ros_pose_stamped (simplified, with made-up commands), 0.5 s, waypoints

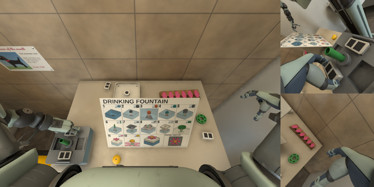R 341 -445 260, 0 0 -100, 100 0 0, 81, tips 13 -11 103, 20 89 104, 5 90 105, -8 34 56. L 285 342 98, 5 2 -100, 0 100 2, 50, tips 13 -8 105, 20 -70 105, 5 -70 105, -8 -36 47. Base. Head 0 57. Camera 123 0 700, 54 0 -84, 0 -100 0
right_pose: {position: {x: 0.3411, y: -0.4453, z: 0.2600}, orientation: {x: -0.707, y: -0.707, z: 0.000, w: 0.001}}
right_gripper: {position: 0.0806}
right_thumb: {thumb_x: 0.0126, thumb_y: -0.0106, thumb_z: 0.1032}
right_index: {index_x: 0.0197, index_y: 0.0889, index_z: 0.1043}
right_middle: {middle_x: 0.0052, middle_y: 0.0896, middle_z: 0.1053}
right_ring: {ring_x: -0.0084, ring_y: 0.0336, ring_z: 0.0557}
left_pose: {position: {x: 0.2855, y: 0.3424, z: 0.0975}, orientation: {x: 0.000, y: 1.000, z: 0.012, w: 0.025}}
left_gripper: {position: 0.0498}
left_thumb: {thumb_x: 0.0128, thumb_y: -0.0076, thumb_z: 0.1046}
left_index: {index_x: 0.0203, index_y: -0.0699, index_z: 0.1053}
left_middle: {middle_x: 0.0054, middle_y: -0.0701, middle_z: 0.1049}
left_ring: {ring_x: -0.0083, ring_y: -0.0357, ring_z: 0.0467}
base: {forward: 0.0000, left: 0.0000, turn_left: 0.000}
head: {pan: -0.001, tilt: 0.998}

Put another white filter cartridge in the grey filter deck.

right_thumb: {thumb_x: 0.0125, thumb_y: -0.0103, thumb_z: 0.1033}
right_index: {index_x: 0.0193, index_y: 0.0890, index_z: 0.1043}
right_middle: {middle_x: 0.0048, middle_y: 0.0896, middle_z: 0.1053}
right_ring: {ring_x: -0.0085, ring_y: 0.0339, ring_z: 0.0555}
left_pose: {position: {x: 0.2853, y: 0.3424, z: 0.0908}, orientation: {x: 0.000, y: 1.000, z: 0.012, w: 0.025}}
left_gripper: {position: 0.0355}
left_thumb: {thumb_x: 0.0128, thumb_y: -0.0125, thumb_z: 0.1045}
left_index: {index_x: 0.0198, index_y: -0.0682, index_z: 0.1052}
left_middle: {middle_x: 0.0054, middle_y: -0.0680, middle_z: 0.1054}
left_ring: {ring_x: -0.0082, ring_y: -0.0352, ring_z: 0.0470}
base: {forward: -0.0001, left: 0.0002, turn_left: 0.000}
head: {pan: -0.003, tilt: 0.997}
